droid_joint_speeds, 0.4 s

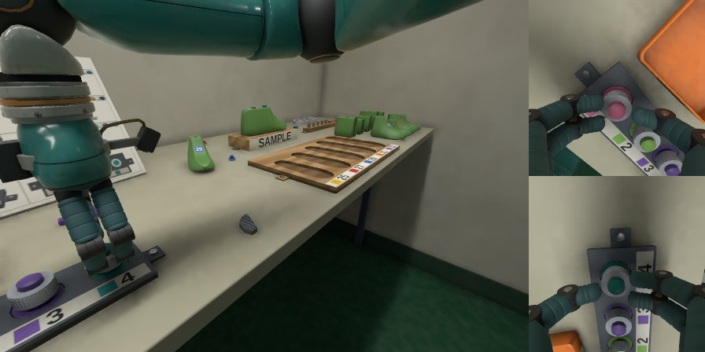R joints 81 50 -69 107 81 -89 -102, 434 -120 882, -1 -1 -100, -100 8 1, 26, tips 0 -24 130, 12 20 131, -12 18 131. L joints 88 42 -74 99 -96 85 30, 448 58 882, 0 -1 -100, 70 -72 1, 26, tips 0 23 130, 12 -21 131, -12 -19 131. Torso joints 468. Base. Head -52 22. Camera 165 -73 1056, 58 -73 -37, -78 -62 0

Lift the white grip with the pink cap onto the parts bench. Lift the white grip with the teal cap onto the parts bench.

[-0.01, 0.00, 0.00, 0.00, -0.01, 0.01, 0.00, 0.68, 0.000, 0.000, 0.000, 0.000, 0.003, -0.001, 0.000, 0.004, -0.001, -0.01, 0.00, -0.01, 0.00, -0.01, -0.01, 0.00, 0.68, 0.000, 0.003, 0.001, 0.000, -0.002, -0.002, 0.000, -0.005, 0.000, 0.000, 0.000, 0.000, 0.000, 0.00, 0.00]
